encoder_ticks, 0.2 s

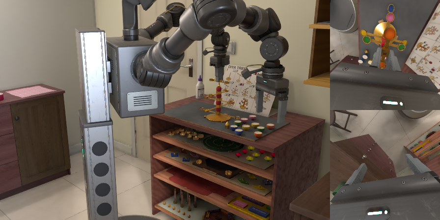R joints -12 127 11 118 -67 30 132, 382 -495 271, 0 0 -100, 0 100 0, 110. L joints 120 26 -121 92 -73 27 91, 565 243 225, 0 0 -100, 89 46 0, 21. Torso joints 631. Base. Camera -263 -1435 619, 29 91 -29, 95 -30 -2
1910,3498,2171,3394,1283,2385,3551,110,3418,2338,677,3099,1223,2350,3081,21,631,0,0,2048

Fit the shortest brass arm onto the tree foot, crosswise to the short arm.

1909,3498,2171,3394,1283,2385,3551,110,3409,2338,677,3100,1227,2342,3084,15,631,0,0,2048
